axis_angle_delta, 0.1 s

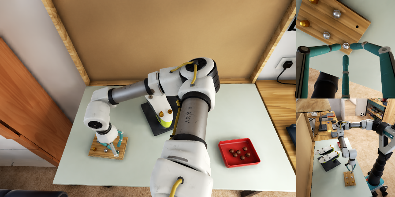R 394 -65 65, 0 0 -100, -33 -95 0, 25, tips 0 -19 199, 17 9 199, -16 10 199. Camera 39 -208 852, 61 -6 -79, -19 -98 -7

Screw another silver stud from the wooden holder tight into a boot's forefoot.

position: 0.0 0.0 -2.1; gripper: 2.5; thumb: 0.0 0.0 0.0; index: 0.0 0.0 0.0; middle: 0.0 0.0 0.0
